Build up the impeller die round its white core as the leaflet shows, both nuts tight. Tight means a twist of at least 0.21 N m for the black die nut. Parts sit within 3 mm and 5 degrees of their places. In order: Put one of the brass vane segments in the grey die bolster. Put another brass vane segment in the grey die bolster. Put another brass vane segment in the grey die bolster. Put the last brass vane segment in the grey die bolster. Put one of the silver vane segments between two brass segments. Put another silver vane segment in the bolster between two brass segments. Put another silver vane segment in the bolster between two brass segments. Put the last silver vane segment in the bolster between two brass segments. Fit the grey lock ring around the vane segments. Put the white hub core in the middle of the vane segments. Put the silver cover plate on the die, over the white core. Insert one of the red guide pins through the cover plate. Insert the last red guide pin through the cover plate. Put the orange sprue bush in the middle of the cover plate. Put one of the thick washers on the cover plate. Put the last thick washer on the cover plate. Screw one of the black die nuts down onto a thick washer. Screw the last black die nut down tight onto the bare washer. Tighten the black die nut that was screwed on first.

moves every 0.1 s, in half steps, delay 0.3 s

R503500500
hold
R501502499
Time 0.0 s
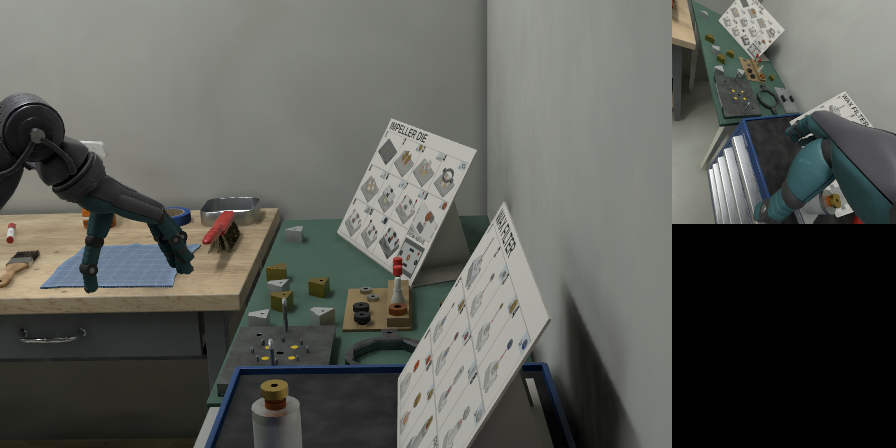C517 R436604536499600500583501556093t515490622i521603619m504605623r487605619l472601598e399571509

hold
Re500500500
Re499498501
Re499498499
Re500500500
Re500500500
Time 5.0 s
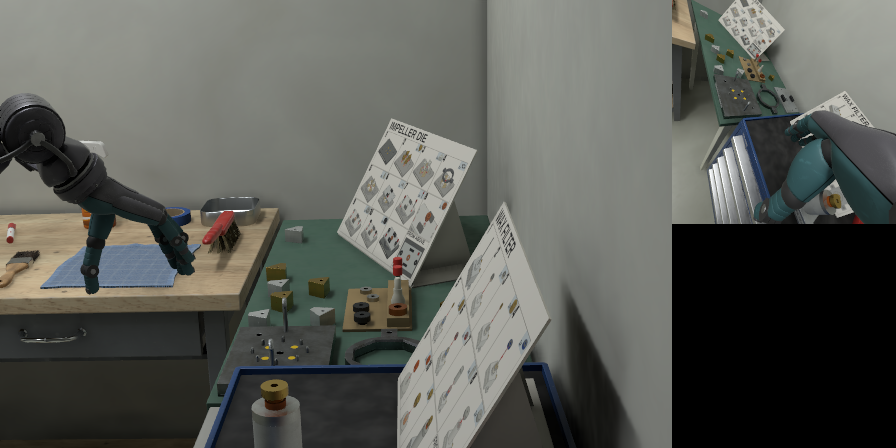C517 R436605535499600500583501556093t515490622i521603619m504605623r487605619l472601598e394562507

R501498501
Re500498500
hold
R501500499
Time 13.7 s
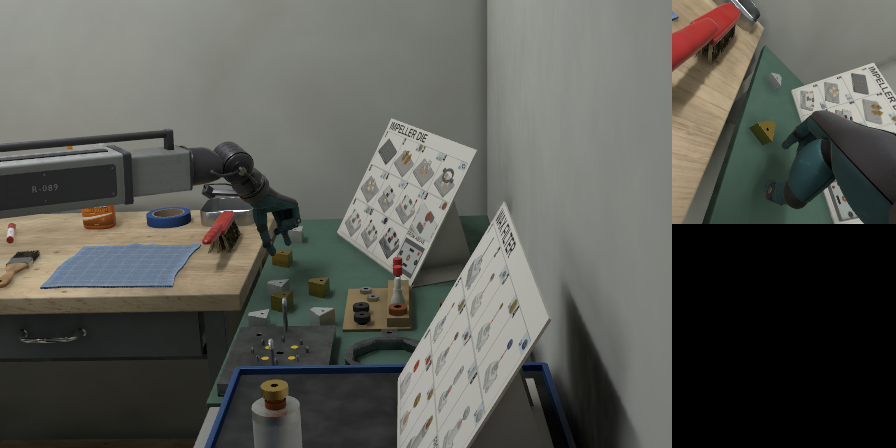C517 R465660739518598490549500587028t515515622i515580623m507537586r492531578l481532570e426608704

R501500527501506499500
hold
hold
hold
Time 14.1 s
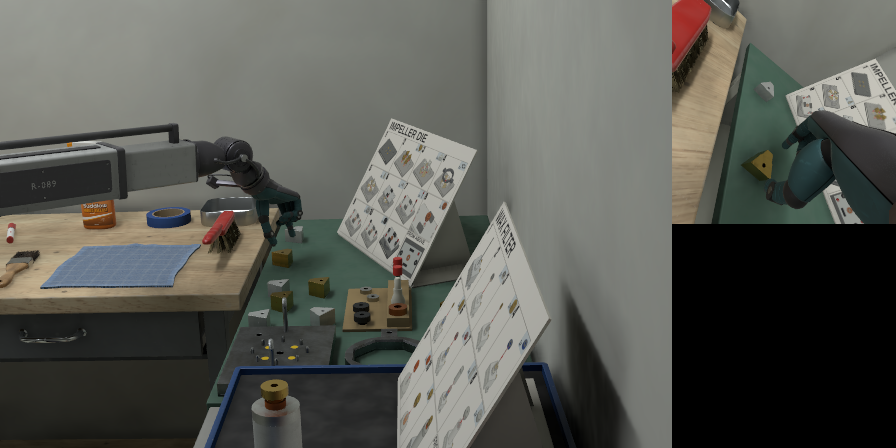C517 R466660752517598488558500581028t515515622i515580623m507537586r492531578l481532570e425608717

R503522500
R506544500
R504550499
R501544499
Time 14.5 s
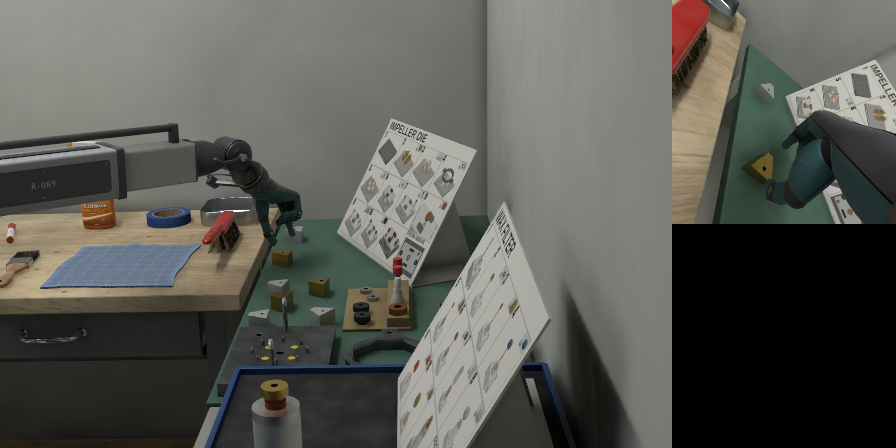C517 R466661752517598488558500582028t515515622i515580623m507537586r492531578l481532570e425610717

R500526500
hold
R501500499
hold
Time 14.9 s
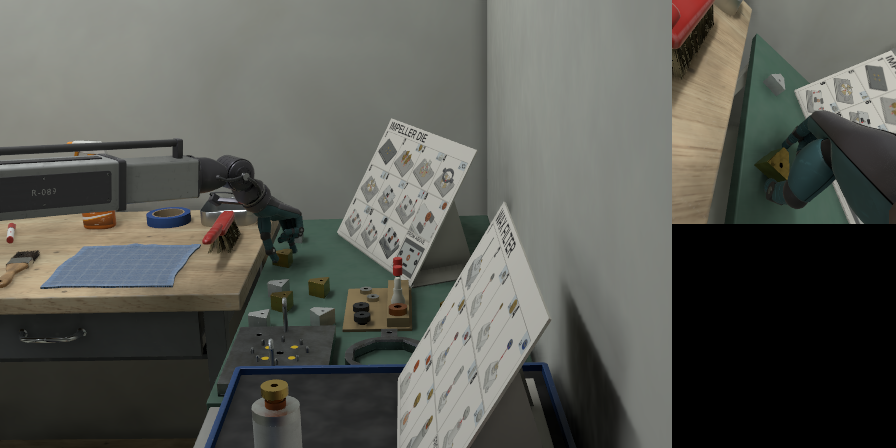C517 R466670752517598488558500582028t515515622i515580623m507537586r492531578l481532570e426616717

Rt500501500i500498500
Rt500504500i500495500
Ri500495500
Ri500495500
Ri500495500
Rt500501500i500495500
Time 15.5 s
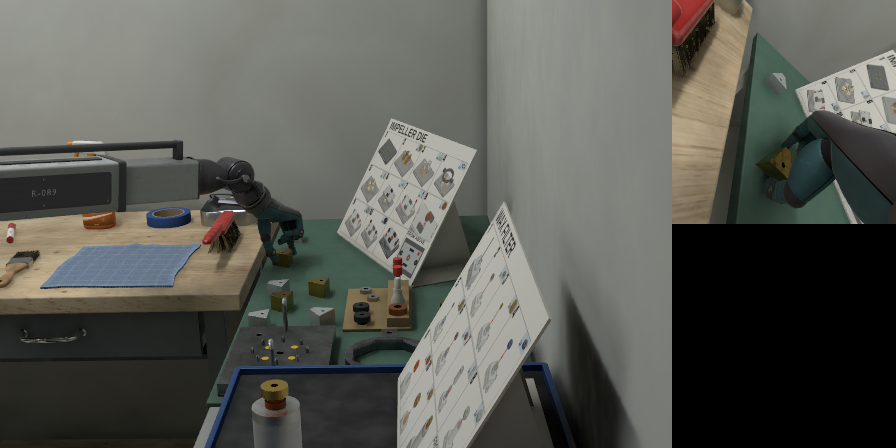C517 R466670752517598488558500582023t515518622i515576623m507537586r492531578l481532570e426617717

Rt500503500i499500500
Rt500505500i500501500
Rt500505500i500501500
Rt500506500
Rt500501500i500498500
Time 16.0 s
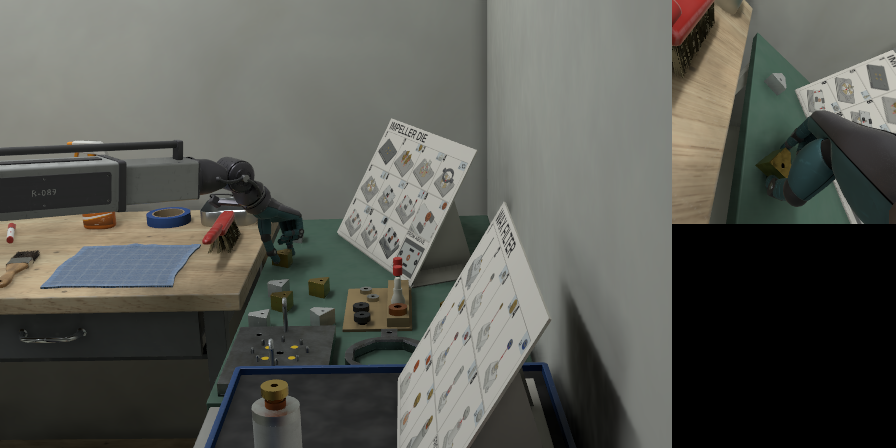C517 R466670752517598488558500582019t515521622i515573623m507537586r492531578l481532570e426617717

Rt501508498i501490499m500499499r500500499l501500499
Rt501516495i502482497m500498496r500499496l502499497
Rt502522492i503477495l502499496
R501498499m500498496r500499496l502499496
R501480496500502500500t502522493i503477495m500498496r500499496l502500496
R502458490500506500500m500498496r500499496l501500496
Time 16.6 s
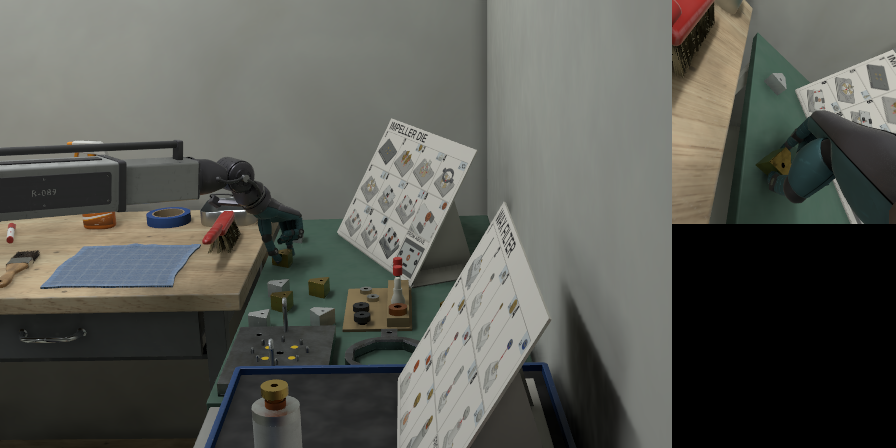C517 R466670752517598488558500582012t515526622i515571623m507535583r492531575l482531568e426617717

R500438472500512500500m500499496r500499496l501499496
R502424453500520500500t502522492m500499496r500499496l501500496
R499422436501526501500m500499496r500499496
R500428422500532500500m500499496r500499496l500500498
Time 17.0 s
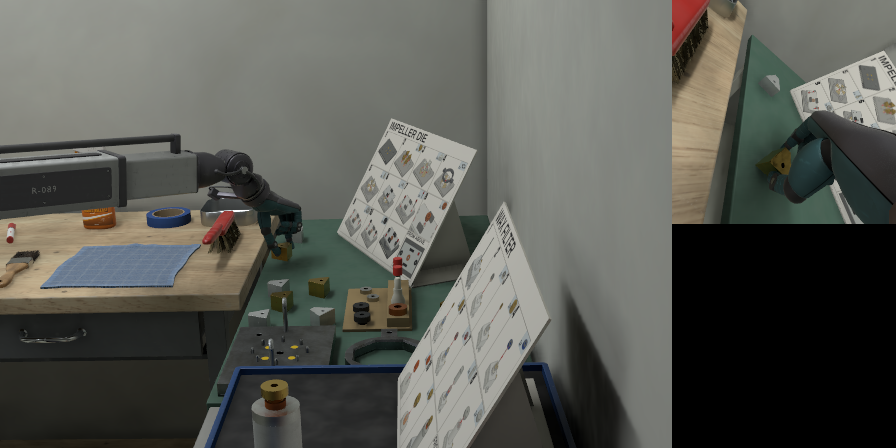C517 R466663749517598487562500579011t515525622i515571623m507533579r492529571l483530562e424611716

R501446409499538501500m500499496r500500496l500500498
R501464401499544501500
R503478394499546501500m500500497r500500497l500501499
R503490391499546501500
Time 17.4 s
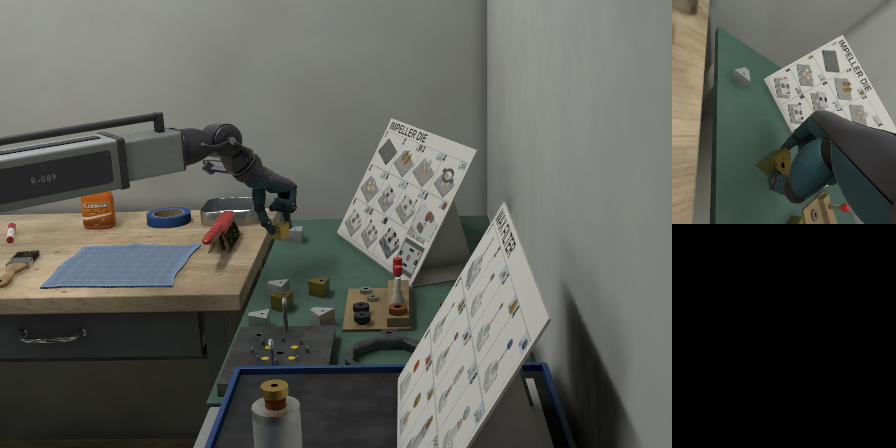C517 R466649735514598485576499565011t516526622i515571623m507532574r492528567l483530559e421601708

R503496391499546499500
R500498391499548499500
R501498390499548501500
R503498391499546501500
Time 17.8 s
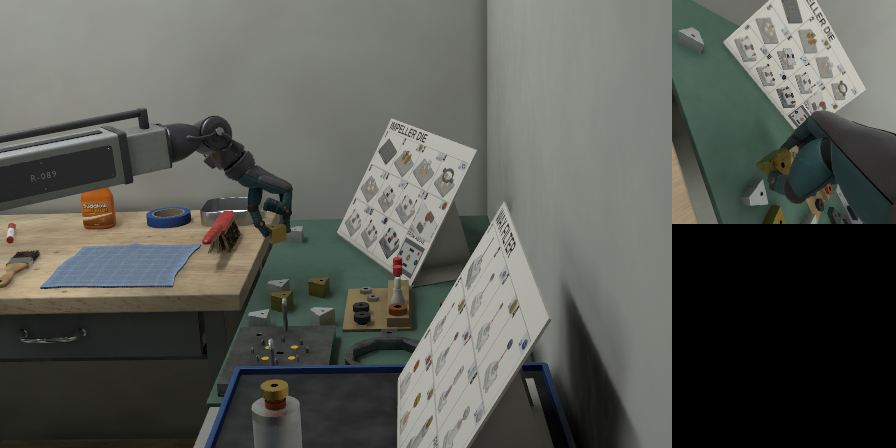C517 R465645712507598482593500536011t516526622i515571623m507532571r492528565l483531557e417596696

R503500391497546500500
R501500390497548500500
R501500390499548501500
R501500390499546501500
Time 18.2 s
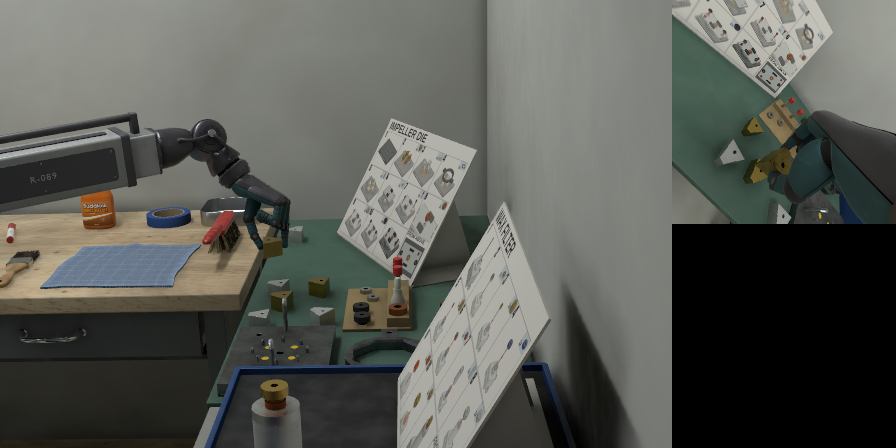C517 R465645689500598481600500502011t516526622i515571623m507532571r492528565l483531557e416596684

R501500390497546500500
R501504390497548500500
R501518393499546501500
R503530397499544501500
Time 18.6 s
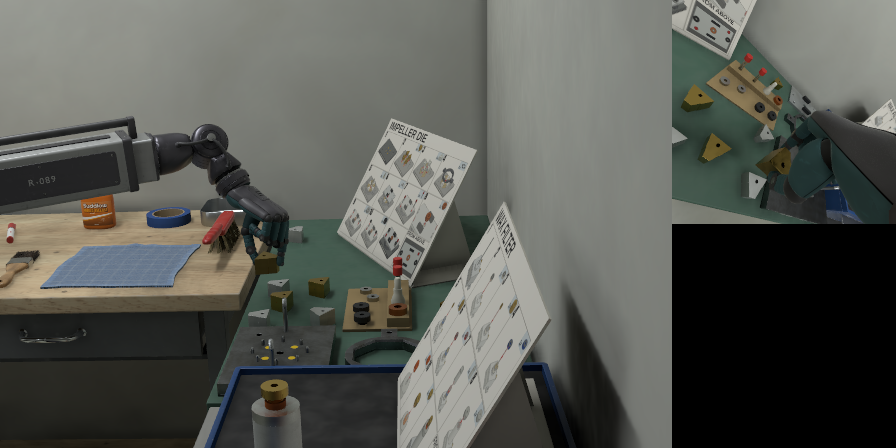C517 R465645662493598482593500463011t516526622i515571623m507532571r492528565l483531557e418596669

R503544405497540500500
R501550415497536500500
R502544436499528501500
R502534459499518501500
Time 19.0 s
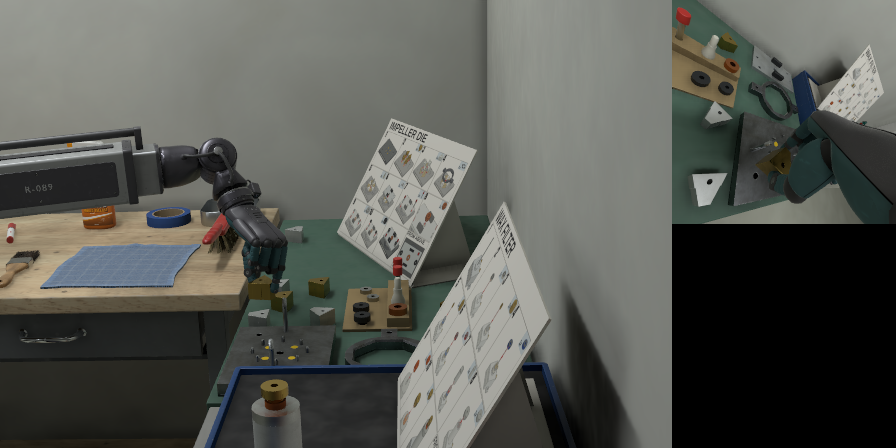C517 R464651640487598485576500435011t516526622i515571623m507532571r492528565l483531557e424601657

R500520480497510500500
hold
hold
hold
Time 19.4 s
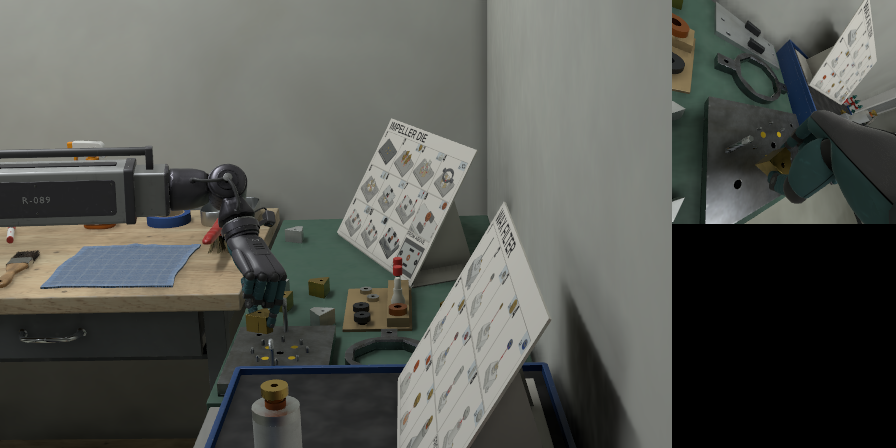C517 R464659630484598487566501425011t516526622i515571623m507532571r492528565l483531557e427607652

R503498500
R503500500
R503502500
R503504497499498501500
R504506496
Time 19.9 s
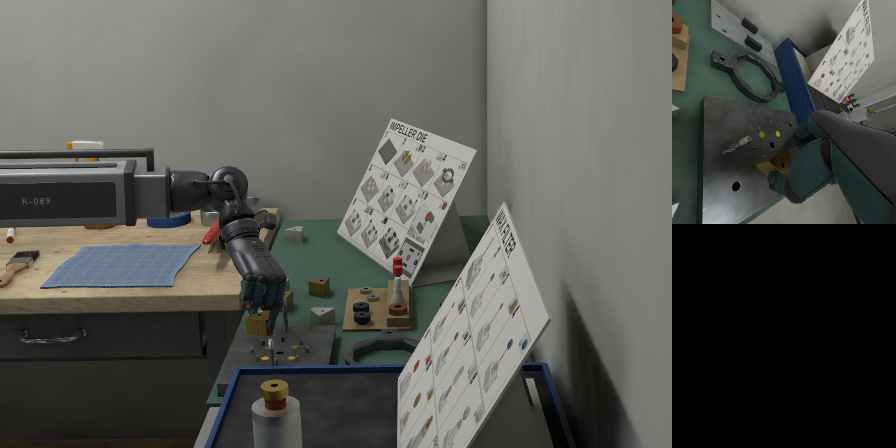C517 R464659630485598487565500424011t516526622i515571623m507532571r492528565l483531557e427608652

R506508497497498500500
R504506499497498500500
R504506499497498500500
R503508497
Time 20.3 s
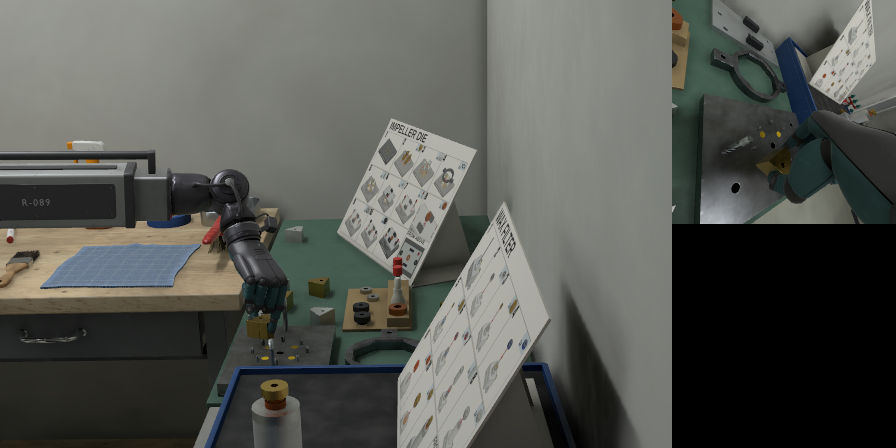C517 R465660629484598486566500425011t516526622i515571623m507532571r492528565l483531557e428608651

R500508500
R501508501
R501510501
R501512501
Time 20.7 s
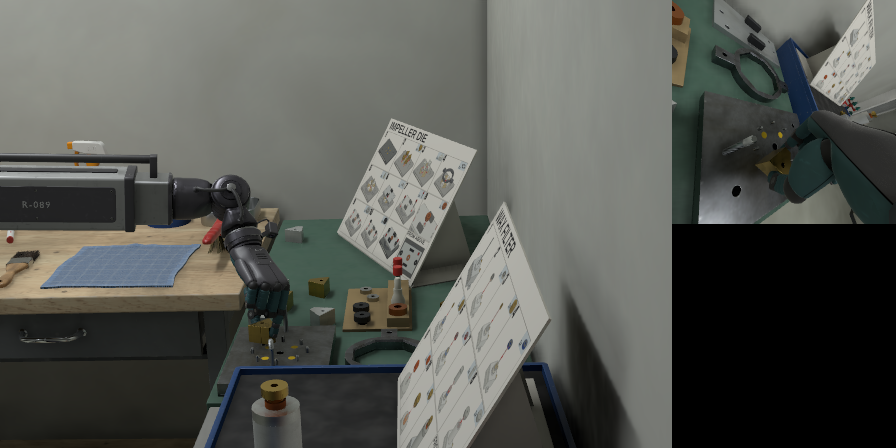C517 R465662628484597484567498425011t516526622i515571623m507532571r492528565l483531557e428611651

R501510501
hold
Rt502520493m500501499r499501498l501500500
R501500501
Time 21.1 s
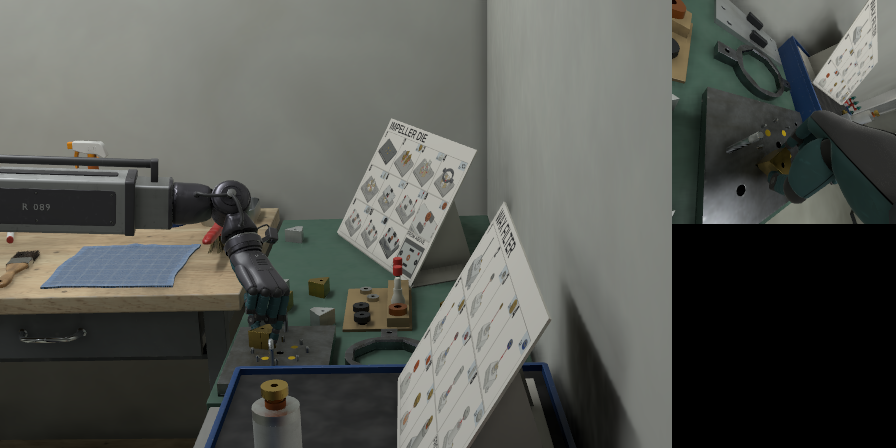C517 R465665628485597484567498425011t515526622i515571623m507532571r492528565l483531557e428613651

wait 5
Rt501511497i501488498r500500499
Rt500499500i500499500r501500500l501500500
Ri500501500r499500500l499500500
Rr499500500l499500500
Rt500499500i501500500l500500501
Ri500501500l501500500
Rt500495500i500504500m500500501l501500501
Rt500493500i500507500m500502505r500500505l501500506
Ri500504500m500501510r500501510l500500509
